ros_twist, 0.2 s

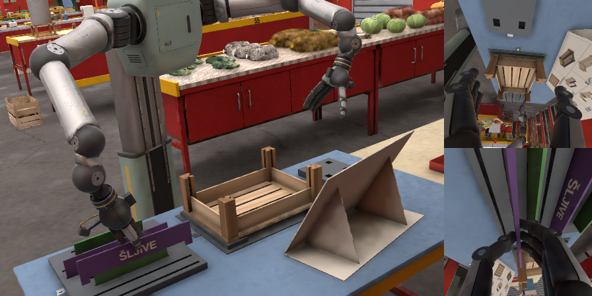R 426 -586 99, 6 37 -93, -93 36 8, 0, tips 0 -10 145, 23 7 146, 0 8 146, -23 9 147. L 601 175 252, -19 -48 -86, 94 -35 -1, 126, tips 0 76 145, 23 -74 147, 0 -74 147, -23 -74 147. Base. Camera 1294 -1302 722, -58 74 -34, 81 58 -10

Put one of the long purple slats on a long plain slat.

right_twist: {linear: {x: 0.057, y: 0.144, z: 0.170}, angular: {x: 0.00, y: 0.00, z: 0.00}}
right_gripper: {position: 0.000}
right_thumb: {thumb_x: 0.000, thumb_y: 0.000, thumb_z: 0.000}
right_index: {index_x: 0.000, index_y: 0.000, index_z: 0.000}
right_middle: {middle_x: 0.000, middle_y: 0.000, middle_z: 0.000}
right_ring: {ring_x: 0.000, ring_y: 0.000, ring_z: 0.000}
left_twist: {linear: {x: 0.000, y: 0.000, z: 0.000}, angular: {x: 0.00, y: 0.00, z: 0.00}}
left_gripper: {position: 0.126}
left_thumb: {thumb_x: 0.000, thumb_y: 0.000, thumb_z: 0.000}
left_index: {index_x: 0.000, index_y: 0.000, index_z: 0.000}
left_middle: {middle_x: 0.000, middle_y: 0.000, middle_z: 0.000}
left_ring: {ring_x: 0.000, ring_y: 0.000, ring_z: 0.000}
cmd_vel: {linear: {x: 0.000, y: 0.000}, angular: {z: 0.00}}
